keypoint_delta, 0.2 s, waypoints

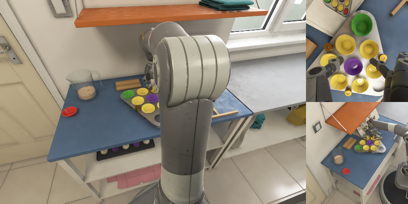R 26 469 616, 12 98 13, 81 -2 -59, 77, tips 0 -52 176, 30 119 162, 0 49 178, -30 123 158. Base. Head -31 42. Camera 1300, 0 67 74, 100 0 0

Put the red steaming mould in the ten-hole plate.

R451501485498501494497499493t500500500i500504496m500500500r500501499 B500500500 E501500
